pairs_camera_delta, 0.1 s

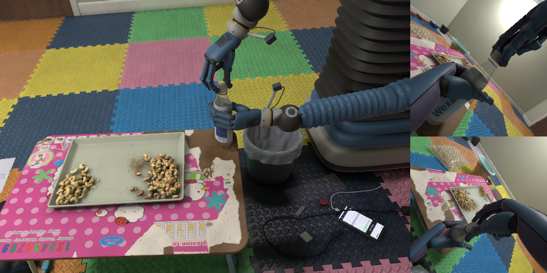R 53 -151 991, 5 73 68, -89 33 -30, 29, tips 16 21 145, 23 65 142, 7 64 142, -9 35 58. L 35 -106 1079, -76 -43 49, 65 -52 55, 21, tips 18 -20 148, 23 -62 139, 5 -50 139, -10 -58 138. Camera 1077, -5 -74 -67

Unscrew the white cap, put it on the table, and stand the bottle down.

R: position x=-2 y=-1 z=+2 rotation rx=-1.6 ry=-18.6 rz=-17.4 grip=-15 thumb thumb_x=+1 thumb_y=+24 thumb_z=-1 index index_x=-2 index_y=-12 index_z=-4 middle middle_x=+0 middle_y=-12 middle_z=-5 ring ring_x=+0 ring_y=-1 ring_z=+1 | L: position x=+1 y=+5 z=+2 rotation rx=+1.0 ry=+0.0 rz=+0.0 grip=-15 thumb thumb_x=-3 thumb_y=-17 thumb_z=-1 index index_x=-1 index_y=+9 index_z=-2 middle middle_x=+0 middle_y=+5 middle_z=-2 ring ring_x=+0 ring_y=+2 ring_z=-1
